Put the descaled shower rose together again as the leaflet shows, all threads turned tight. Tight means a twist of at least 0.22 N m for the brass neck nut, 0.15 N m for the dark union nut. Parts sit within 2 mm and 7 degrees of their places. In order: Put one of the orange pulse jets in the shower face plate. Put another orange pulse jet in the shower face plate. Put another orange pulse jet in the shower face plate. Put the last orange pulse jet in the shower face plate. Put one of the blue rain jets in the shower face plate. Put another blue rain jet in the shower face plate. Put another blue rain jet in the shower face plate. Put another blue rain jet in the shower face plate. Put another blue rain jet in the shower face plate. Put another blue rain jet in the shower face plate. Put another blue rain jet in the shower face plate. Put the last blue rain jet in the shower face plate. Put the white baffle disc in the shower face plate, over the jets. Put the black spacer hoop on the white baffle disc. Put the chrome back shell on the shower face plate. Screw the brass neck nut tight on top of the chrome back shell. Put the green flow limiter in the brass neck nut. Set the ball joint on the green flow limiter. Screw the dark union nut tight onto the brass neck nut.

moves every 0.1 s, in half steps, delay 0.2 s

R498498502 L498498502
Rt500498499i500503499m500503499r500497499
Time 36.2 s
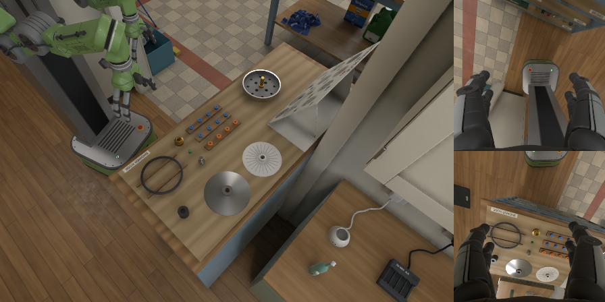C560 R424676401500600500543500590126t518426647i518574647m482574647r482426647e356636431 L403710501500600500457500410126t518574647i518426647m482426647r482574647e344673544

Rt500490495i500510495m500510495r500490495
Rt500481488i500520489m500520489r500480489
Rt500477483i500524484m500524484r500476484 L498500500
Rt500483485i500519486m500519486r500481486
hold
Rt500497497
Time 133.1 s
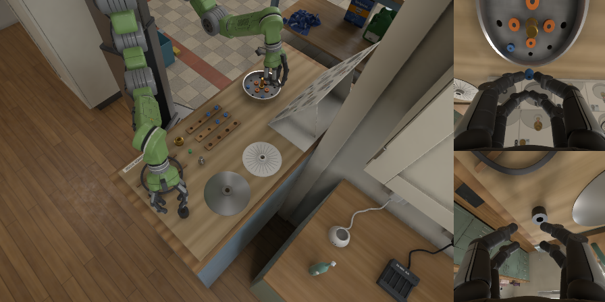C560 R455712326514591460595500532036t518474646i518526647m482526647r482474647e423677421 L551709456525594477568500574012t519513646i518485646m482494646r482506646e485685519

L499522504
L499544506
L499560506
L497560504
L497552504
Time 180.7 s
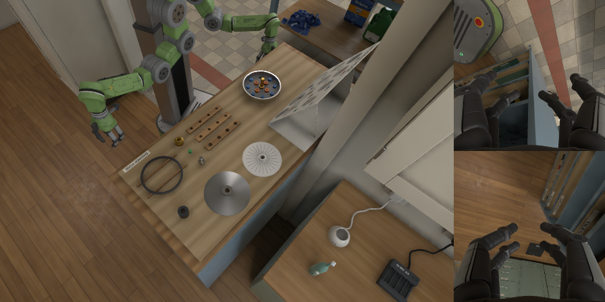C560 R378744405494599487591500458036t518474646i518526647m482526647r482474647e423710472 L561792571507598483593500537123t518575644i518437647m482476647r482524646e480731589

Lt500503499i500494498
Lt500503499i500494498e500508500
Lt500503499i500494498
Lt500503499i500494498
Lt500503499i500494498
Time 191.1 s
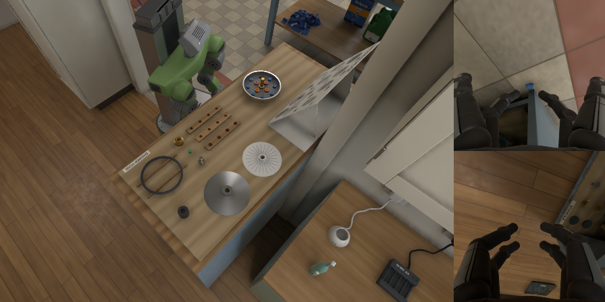C560 R378886405494599487591500458036t518474646i518526647m482526647r482474647e422851472 L565942563506599484594500533126t518599632i518404635m482476647r482524646e486875588

L504520488500502500500
L501510494
hold
L500500500
hold
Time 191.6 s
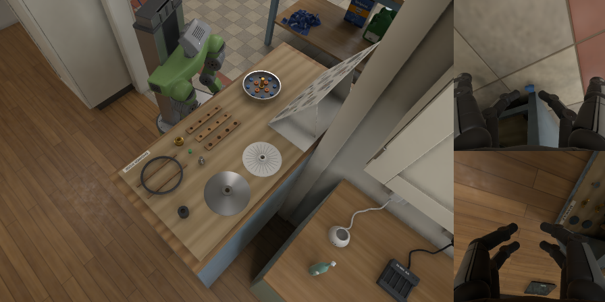C560 R378886405494599487591500458036t518474646i518526647m482526647r482474647e422851472 L566949559505599484595500531126t518599632i518404635m482476647r482524646e489876586

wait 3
L502508498
L502516498
L502520498
L500516500
L500512500
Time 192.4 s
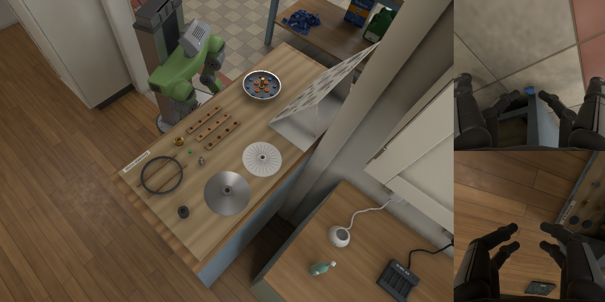C560 R378886405494599487591500458036t518474646i518526647m482526647r482474647e422851472 L566951559505599484595500531126t518599632i518404635m482476647r482524646e490877586

L498510500
L498510500
L496510499
hold
L494506501
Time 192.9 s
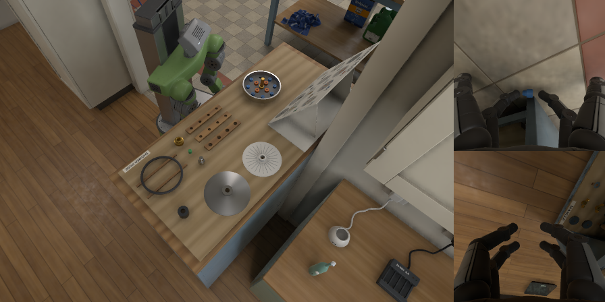C560 R378886405495599487591499458036t518474646i518526647m482526647r482474647e422851472 L567953558506599484595500531126t518599632i518404635m482476647r482524646e490877586

L500502500500500500500
hold
hold
L496502499
hold
L498502500
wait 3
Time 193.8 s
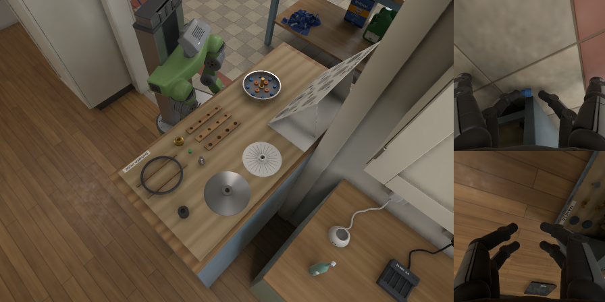C560 R378886405495599487591499458036t518474646i518526647m482526647r482474647e422852472 L568953558506599484595499531126t518599632i518404635m482476647r482524646e491877586

hold
hold
L496502501
R500486500e500488500 L496492501e498486500
R500472500e500472500 L496476501e498472500
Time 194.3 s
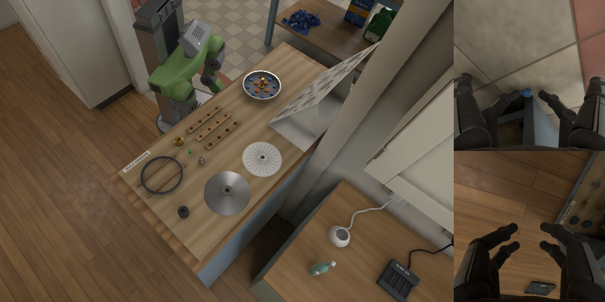C560 R378886405494599487591500458036t518474646i518526647m482526647r482474647e422851472 L568953558506599484595499531126t518599632i518404635m482476647r482524646e491877586

R500464500e500464500 L502464498e500462500
R500474502e502472502 L500474500e502470500
L500490500
hold
hold
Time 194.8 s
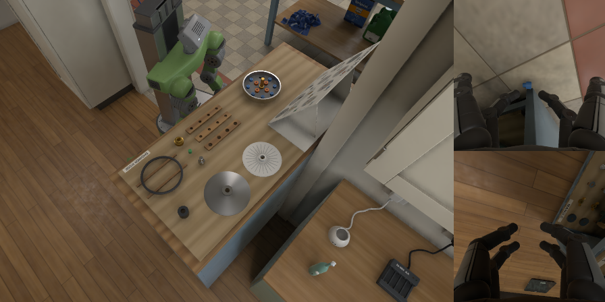C560 R378879405494599487591500458036t518474646i518526647m482526647r482474647e422845472 L568947558506599484595499531126t518599632i518404635m482476647r482524646e491871586

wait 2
L498502500
L496504497502500500500
L494508497504500503500
L494510497504502503500
L496514499
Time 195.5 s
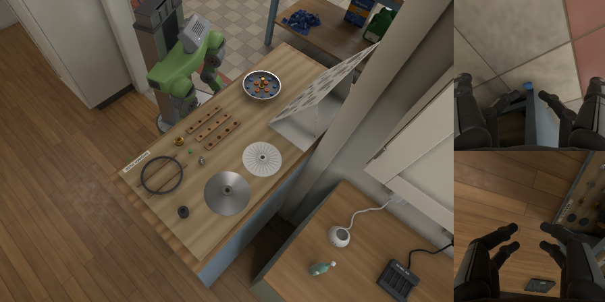C560 R378879405494599487591500458036t518474646i518526647m482526647r482474647e422845472 L567947558506599485595499531126t518599632i518404635m482476647r482524646e491871586

L498518502
L500518502
L500516500
L502512498
L500510500
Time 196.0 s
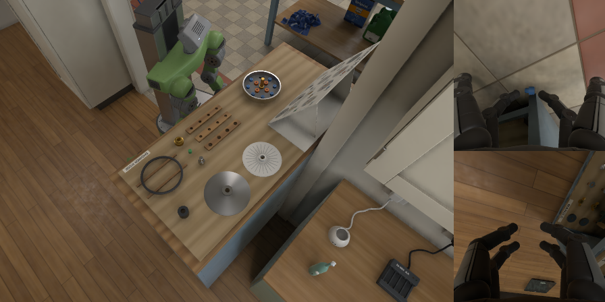C560 R378879405494599487591500458036t518474646i518526647m482526647r482474647e422845472 L566951558504599487595500530126t518599632i518404635m482476647r482524646e492871586

hold
L500504500
L500502500
hold
Lt500501499
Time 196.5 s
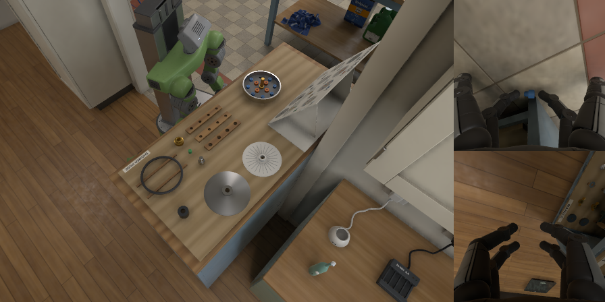C560 R378880405494599487591500458036t518474646i518526647m482526647r482474647e422845472 L567953558504599486595500530126t518600632i518404635m482476647r482524646e492871585

Lm500499500
Lr500497501
Lm500501500r500492498
Lm500505500r500495499
Lm500508498r500497501
Lt500499500m500504500r500492497
Lm500508498r500492498
Lt500499501m500508497r500492497
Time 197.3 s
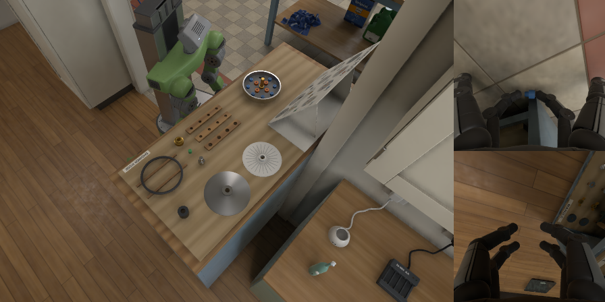C560 R378880405494599487591500458036t518474646i518526647m482526647r482474647e422845472 L567953558504599486595500530126t518600631i518404635m482480646r482519646e492871585

Lt500496503m500508497r500492497
Lt500497503m500508497
Lt500499501
hold
Lt500502498
hold
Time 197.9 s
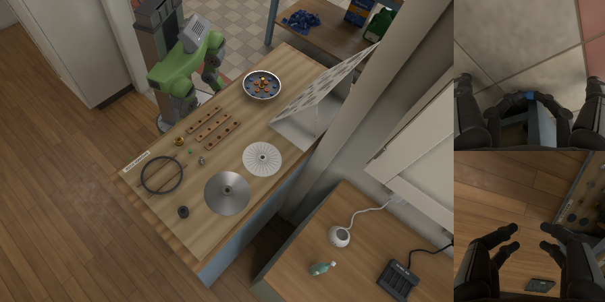C560 R378880405494599487591500458036t518474646i518526647m482526647r482474647e422845472 L567953558504599486595500530126t518597633i518404635m482483645r482514644e492871585

Lt500501499
L500498500
L500494500
L500492500
L500490502
L500488502
L497482504
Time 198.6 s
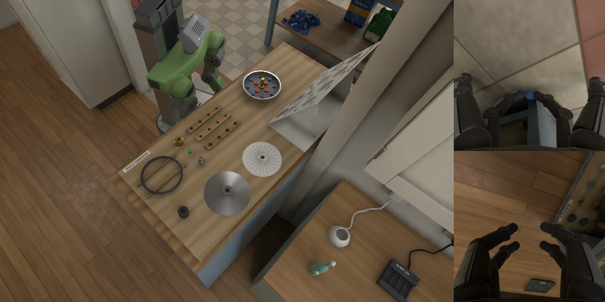C560 R378880405494599487591500458036t518474646i518526647m482526647r482474647e422845472 L567952558504599486595500530126t518599632i518404635m482483645r482514644e492871585

L497468510
L493454519
L489446531
L484442540
L478442553
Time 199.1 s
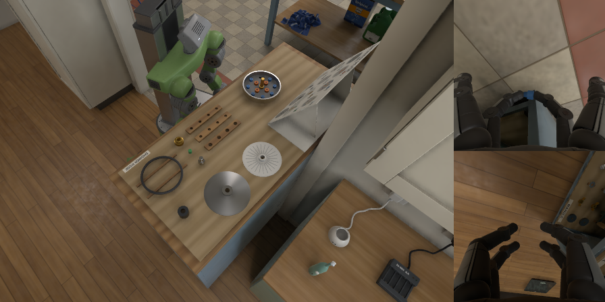C560 R378880405494599487591500458036t518474646i518526647m482526647r482474647e422845472 L565944561505599486595500530126t518599632i518404635m482483645r482514644e489870586

L475444559
L478454553
L484466540
L491482523
hold
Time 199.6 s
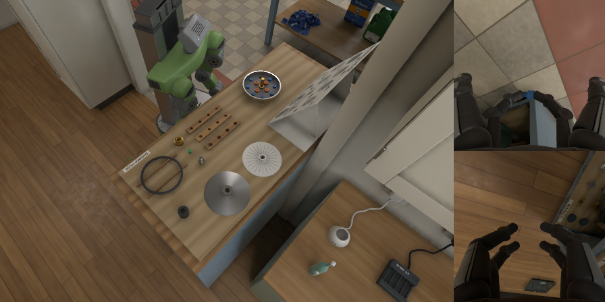C560 R378880405494599487591500458036t518474646i518526647m482526647r482474647e422845472 L560930574505599486595500530126t518599632i518404635m482483645r482514644e481868589

hold
hold
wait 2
L502502500
hold
L500500500
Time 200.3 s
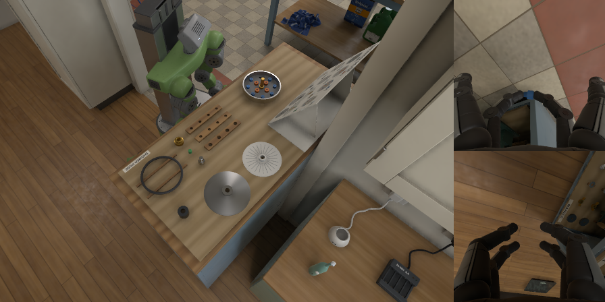C560 R378880405494599487591500458036t518474646i518526647m482526647r482474647e422845472 L559929576504599486595500530126t518599632i518404635m482483645r482514644e480867589

hold
hold
Lt500485509i500505503
Lt500488508i500508505
Lt500488507i500508505
Lt500488506i500508505
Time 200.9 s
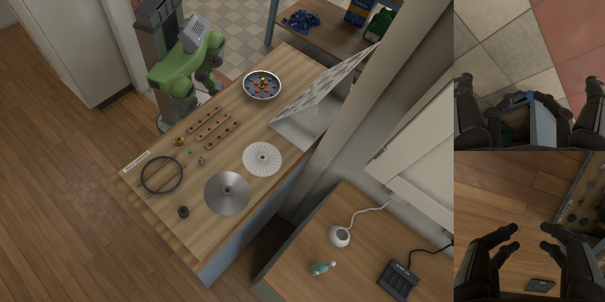C560 R378880405494599487591500458036t518474646i518526647m482526647r482474647e422845472 L559929576504599486595500530126t518591638i518407636m482483645r482514644e480867589

Lt500488506i500508504
Lt500487505i500508504
Lt500486505i500508504
Lt500486504i500508504
Lt500485503i500508503
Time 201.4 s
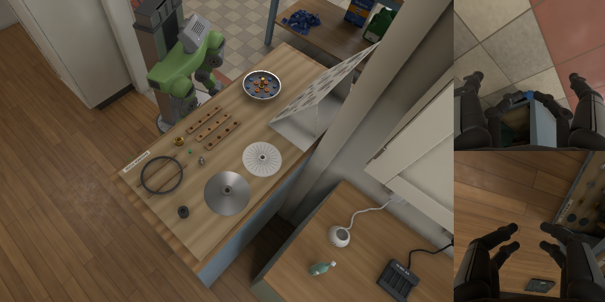C560 R378880405494599487591500458036t518474646i518526647m482526647r482474647e422845472 L559929576504599486595500530126t518572647i518419643m482483645r482514644e480867589

Lt500485503i500509503
hold
hold
hold
R500496500 L500496500
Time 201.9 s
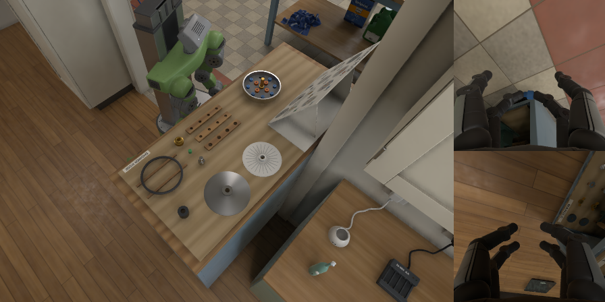C560 R378880405494599487591500458036t518474646i518526647m482526647r482474647e422845472 L559929576504599486595500530104t518550652i518430648m482483645r482514644e480867589

R500490500e500492500 L500490500e500490500
R500482500e500484500 L500484500e500480500
R500476500e500476500 L500478500e500474500
R500470502e500470500 L500472500e500470500
R500464502e500464500 L500464500e500464500
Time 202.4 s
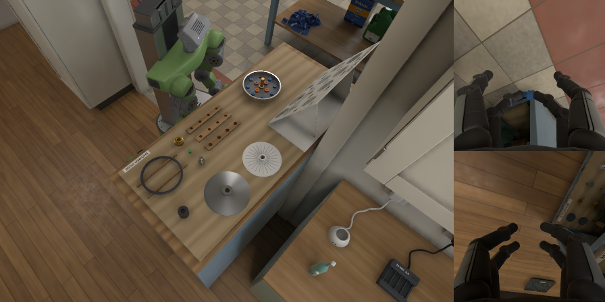C560 R378877405494599487591500458036t518474646i518526647m482526647r482474647e422843472 L559926576504599487595500530103t518549652i518431648m482483645r482514644e480865589

R500456500e500458500 L500458500e500460500
R500452500e500456500 L500454500e500458500
R500446500e500452498 L500448500e500456500
R500446500e500452500 L500448500e500454500
R500450502e500452500 L500452500e500452500
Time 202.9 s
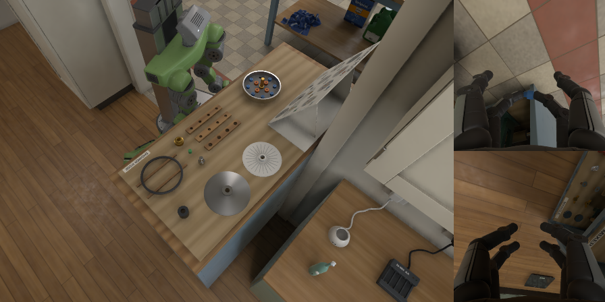C560 R378866405494599487591500458036t518474646i518526647m482526647r482474647e422833472 L559915576504599486595500530103t518549652i518431648m482483645r482514644e480856589

R500454502e500454500 L500454500e500452500
R500452500e500454500 L500452502e500454500
R500454500e500454500 L500454502e500456500
R500454502e500456500 L500456500e500456500
R500458502e500458500 L500460500e500456500
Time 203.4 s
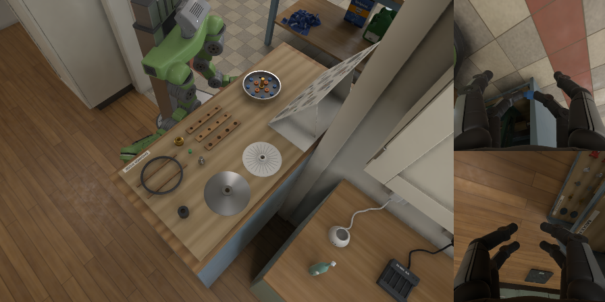C560 R378853405494599487591500458036t518474646i518526647m482526647r482474647e422821472 L559902576504599486595500530103t518549652i518431648m482483645r482514644e480843589

R500456500e500458500 L500458500e500456500
R500456500e500456500 L500456500e500456500
R500456500e500456500 L500456500e500456500
R500454502e500456500 L500456500e500456500
R500456502e500456500 L500456502e500456500
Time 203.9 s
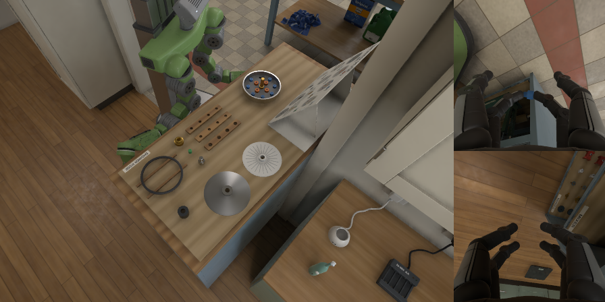C560 R378841405494599487591500458036t518474646i518526647m482526647r482474647e422809472 L559891576504599486595500530103t518549652i518431648m482483645r482514644e480832589

R500454500e500456500 L500454502e500456500
R500456500e500456500 L500456500e500456500
R500456500e500456500 L500458500e500456500
R500454502e500456500 L500458500e500456500
R500454502e500458500 L500458500e500456500
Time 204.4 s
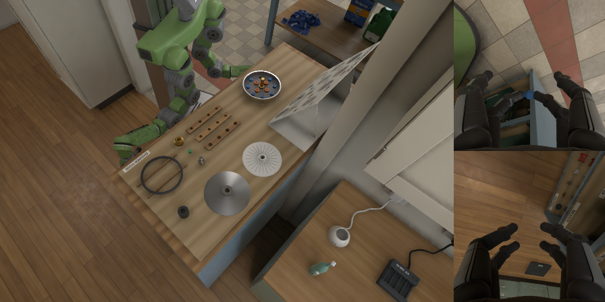C560 R378830405494599487591500458036t518474646i518526647m482526647r482474647e422797472 L559879576504599486595500530103t518549652i518431648m482483645r482514644e480820589

R500454502e500456500 L500454500e500456500
R500456500e500456500 L500456502e500458500
R500458500e500458500 L500458502e500458500
R500456500e500458500 L500458500e500458500
R500456502e500458500 L500458500e500458500
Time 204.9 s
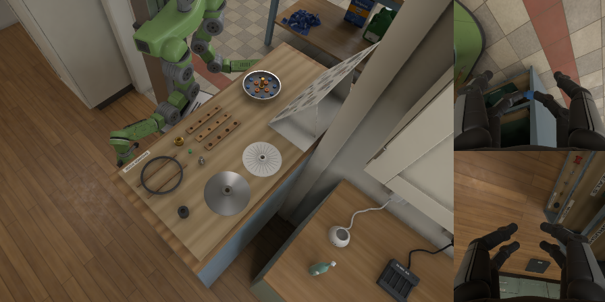C560 R378818405494599487591500458036t518474646i518526647m482526647r482474647e422786472 L559867576504599486595500530103t518549652i518431648m482483645r482514644e480808589

R500456502e500458500 L500458500e500458500
R500458502e500460500 L500460500e500458500
R500458500e500458500 L500458500e500458500
R500458500e500458500 L500458502e500458500
R502458502e500458500 L500458502e500458500
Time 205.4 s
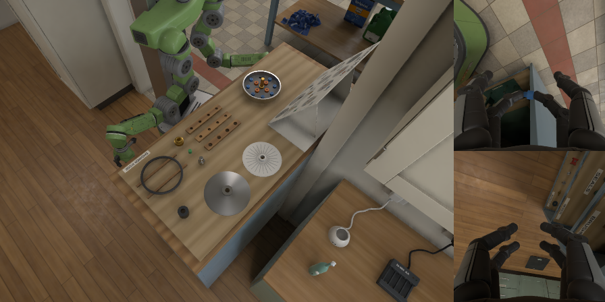C560 R378807405494599487591500458036t518474646i518526647m482526647r482474647e422775472 L559856576504599486595500530103t518549652i518431648m482483645r482514644e480797589

R500456502e500458500 L500458502e500458500
R500458500e500458500 L500460500e500458500
R500458500e500458500 L500460500e500458500
R500456502e500458500 L500458500e500458500
R500456502e500458500 L502456502e500458500
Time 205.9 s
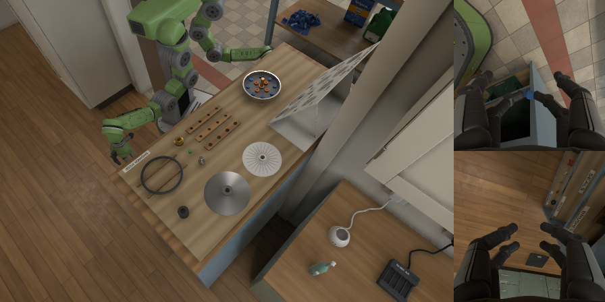C560 R378796405494599487591500458036t518474646i518526647m482526647r482474647e422764472 L559845576504599486595500530103t518549652i518431648m482483645r482514644e480786589

R500456502e500458500 L500458502e500458500
R500458500e500458500 L500458500e500458500
R500460500e500460500 L500462500e500460500
R500466502e500464500 L500466500e500462500
R500472502e502470502 L500474502e500466500
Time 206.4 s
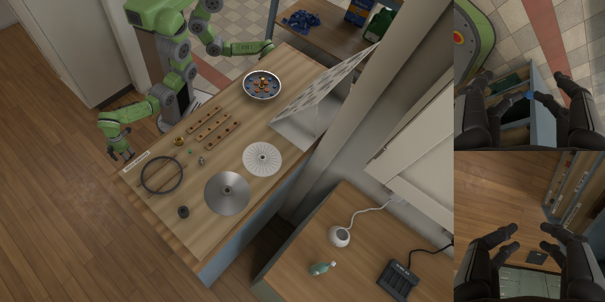C560 R378785405494599487591500458036t518474646i518526647m482526647r482474647e422752472 L559834576504599486595500530103t518549652i518431648m482483645r482514644e480775589

R500478502e502476502 L500480502e500474500
R502486500e500486500 L500488500e500486500
L500494500
R500496502
hold
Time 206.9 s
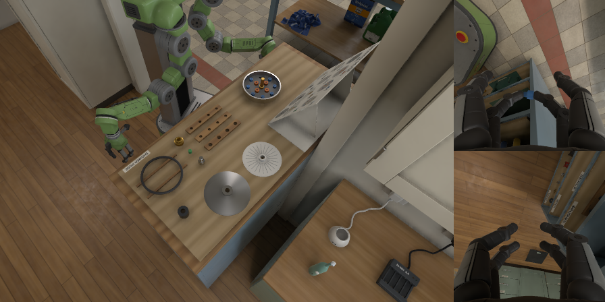C560 R378780405494599487591500458036t518474646i518526647m482526647r482474647e423745472 L559829576504599487595500530103t518549652i518431648m482483645r482514644e480767589

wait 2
R500496500e500498500 L500498500e500498500
R500492500e500492500 L500492500e500492500
R500484500e500484500 L500484502e500484500
R500474502e500476500 L500474502e500476500
R500466502e500470500 L500468502e500470500
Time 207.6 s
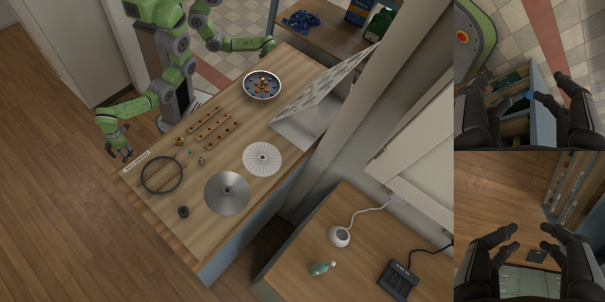C560 R378779405494599487591500458036t518474646i518526647m482526647r482474647e422745472 L559828576504599486595500530103t518549652i518431648m482483645r482514644e480767589

R500458502e500464500 L500460500e500466500
R500454502e498460498 L500456500e500464500
R500456502e500460498 L500458502e500462500
R500458500e500460500 L500460502e500462500
R500460500e500460500 L500462502e500462500
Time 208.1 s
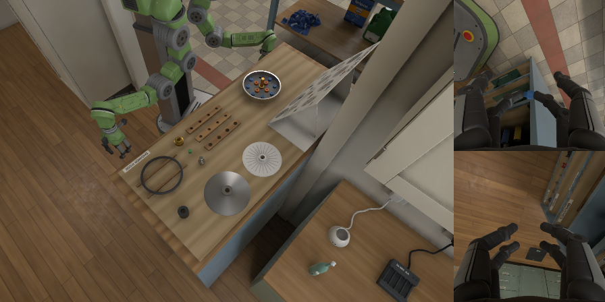C560 R378769405494599487591500458036t518474646i518526647m482526647r482474647e422736472 L559818576505599486595500530103t518549652i518431648m482483645r482514644e480759589

R500462502e500462500 L500464500e500462500
R500462502e500462500 L500462500e500462500
R500462502e500464500 L500462500e500462500
R500460502e500464500 L500462502e500462500
R500460502e500462500 L500464502e500462500
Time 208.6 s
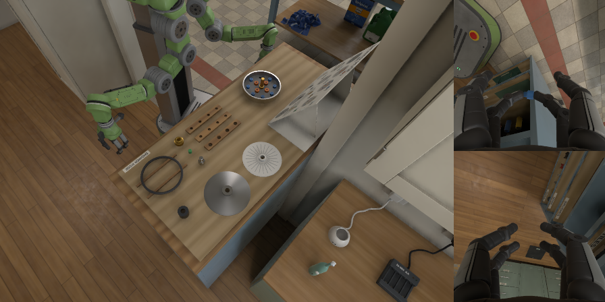C560 R378759405494599487591500458036t518474646i518526647m482526647r482474647e422726472 L559808576504599486595500530103t518549652i518431648m482483645r482514644e480749589

R500460500e500462500 L500462502e500462500
R500462500e500462500 L500462500e500462500
R500460502e500462500 L500462500e500462500
R500460502e500462500 L500460502e500462500
R500462502e500464500 L500464502e500462500
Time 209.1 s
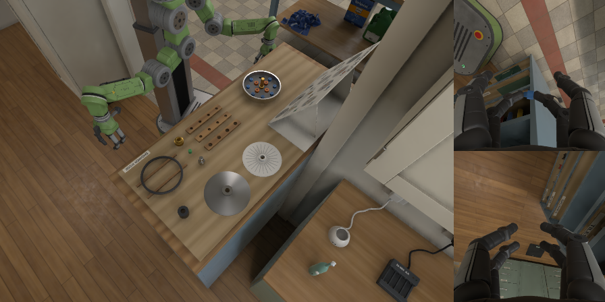C560 R378749405494599487591500458036t518474646i518526647m482526647r482474647e422716472 L559798576504599486595500530103t518549652i518431648m482483645r482514644e480738589

R500462502e500464500 L500464502e500462500
R500462502e500462500 L500462500e500462500
R500460502e500460500 L502460500e500462500
R500460502e500460500 L500462502e500462500
R500460502e500462500 L500462502e500462500
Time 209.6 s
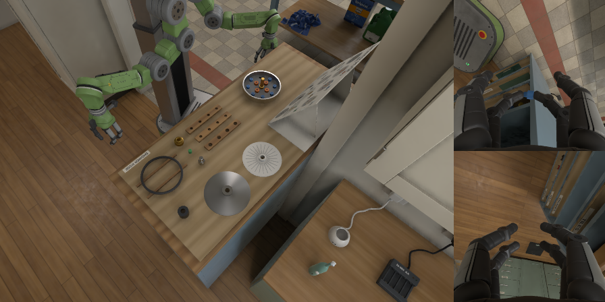C560 R378739405494599487591500458036t518474646i518526647m482526647r482474647e422706472 L559788576504599486595500530103t518549652i518431648m482483645r482514644e480728589

R500460500e500462500 L500462502e500462500
R500462500e500462500 L500462500e500462500
R500462502e500464500 L500464502e500462500
R500464502e500464500 L500464502e500464500
R500464502e500464500 L500464502e500464500
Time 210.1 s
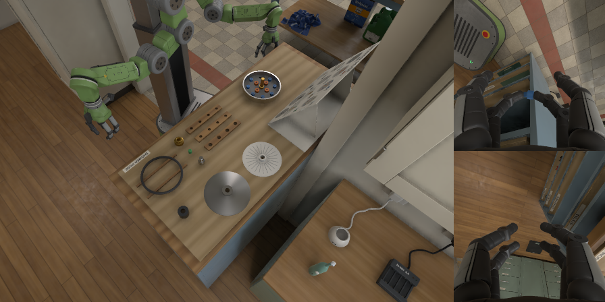C560 R378728405494599487591500458036t518474646i518526647m482526647r482474647e422696472 L559778576504599486595500530103t518549652i518431648m482483645r482514644e480718589

R502462502e500464500 L500462500e500464500
R500460502e500464500 L500462500e500464500
R500462502e500464500 L500464502e500464500
R500464502e500464500 L500466502e500464500
R500464502e500464500 L500466502e500464500
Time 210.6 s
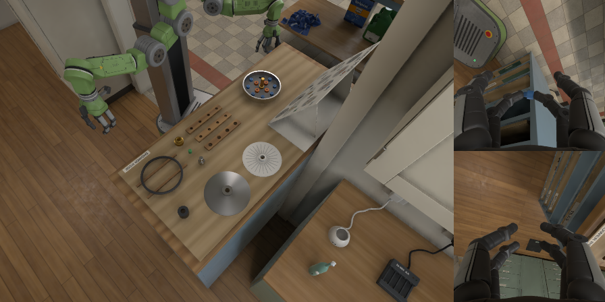C560 R378719405494599487591500458036t518474646i518526647m482526647r482474647e422686472 L559768576504599486595500530103t518549652i518431648m482483645r482514644e480709589

R500464502e500464500 L500464502e500464500
R500462502e500464500 L502464502e500464500
R500464502e500466500 L500466500e500466500
R500470500e500470500 L500472500e500468500
R500480500e502476502 L500482502e500472500
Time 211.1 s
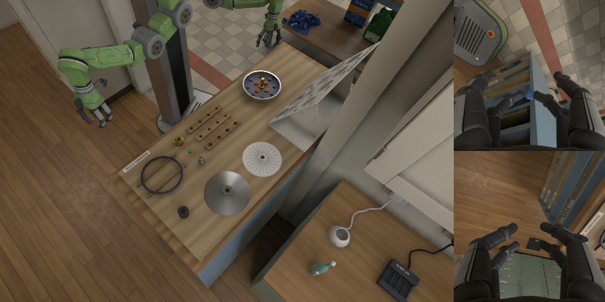C560 R378709405494599487591500458036t518474646i518526647m482526647r482474647e422677472 L559759576504599486595500530103t518549652i518431648m482483645r482514644e480699589

R500490502e502486502 L500490502e498482502
Le500494500
hold
hold
hold
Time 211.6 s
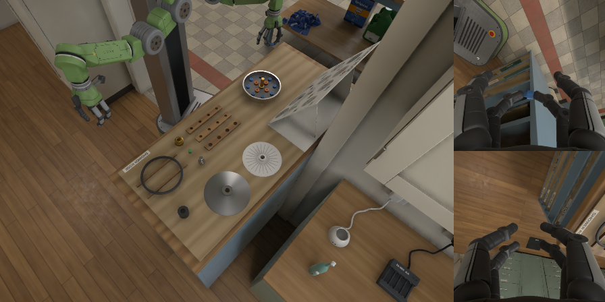C560 R378706405494599487591500458036t518474646i518526647m482526647r482474647e422672472 L559755576504599487595500530103t518549652i518431648m482483645r482514644e480693589

hold
B499496500
B496487500
B492475500
B488463500
B485453500
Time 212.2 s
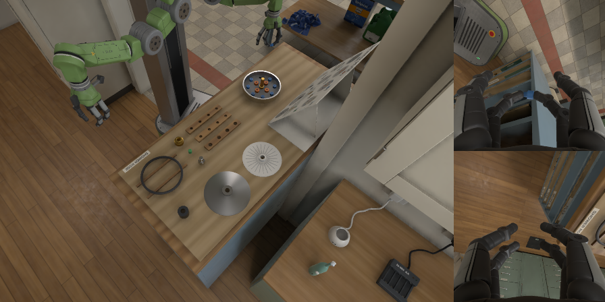C560 R377705403494599486591500458036t518474646i518526647m482526647r482474647e421672470 L558756574504599486595501530103t518549652i518431648m482483645r482514644e478693587

B483447500
B483445500
B483447500
B485452500
B488461500
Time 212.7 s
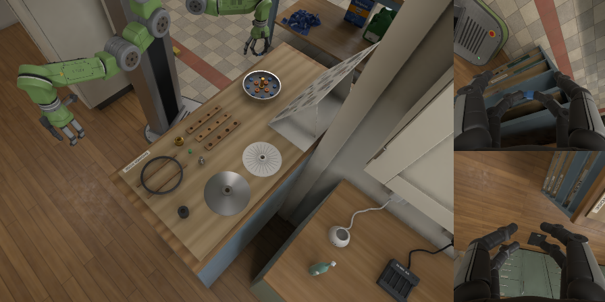C560 R357707381495599487591499458036t518474646i518526647m482526647r482474647e404672451 L539755552505599487595500530103t518549652i518431648m482483645r482514644e462693568

B491471500
B495484500
hold
hold
hold
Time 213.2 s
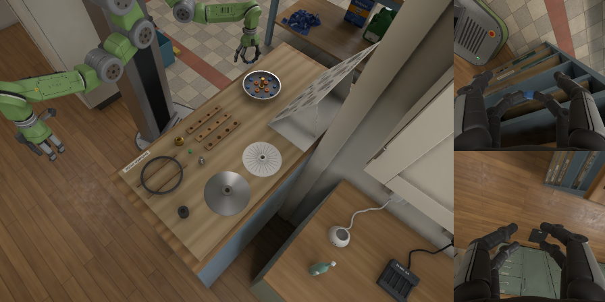C560 R346707368495599487591499458036t518474646i518526647m482526647r482474647e392672437 L528755539505599487595499530103t518549652i518431648m482483645r482514644e449694553

R502498500
hold
hold
hold
hold
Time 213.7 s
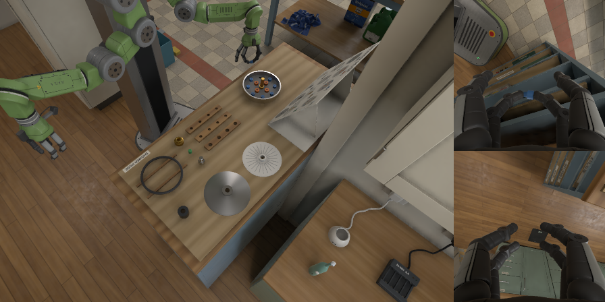C560 R347706370494599487591500458036t518474646i518526647m482526647r482474647e392672436 L529755540504599486595500530103t518549652i518431648m482483645r482514644e449693553

hold
hold
L502474500
L502444498
L503414496502502500500
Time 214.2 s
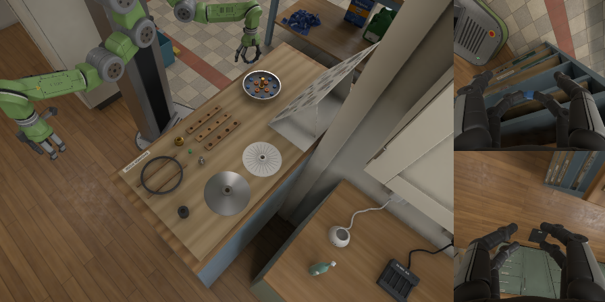C560 R347706369494599487591500458036t518474646i518526647m482526647r482474647e392672436 L529755540504599486595500530103t518549652i518431648m482483645r482514644e449693553

L503396494
L503390490504506503500
L501398482506510503500
L494416459508510503500
L485436435508510503500
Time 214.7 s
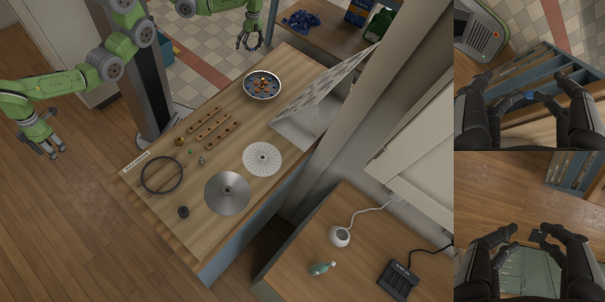C560 R347706369494599487591500458036t518474646i518526647m482526647r482474647e392672436 L529730538504599489596499527102t518549652i518431648m482483645r482514644e452688553

L477456410508514503500
L471470393510516503500
L470480387512516504500
L468488384512518502500
L470490383510518501500
